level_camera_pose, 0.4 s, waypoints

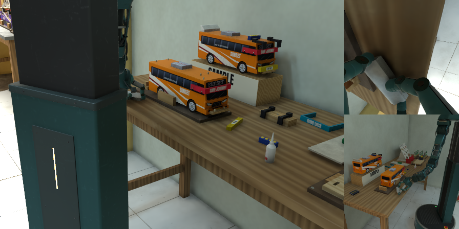R -162 478 1400, 21 86 47, -96 28 -7, 78, tips 0 -59 153, -17 -10 136, -55 32 152. Base. Camera 481, 1 36 93, 100 -3 0
R459619600521586547404528493078t500500500i500500500m500500500 B500500500

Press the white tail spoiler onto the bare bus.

R460620600521586546404528493098t500475495i509505501m485509497
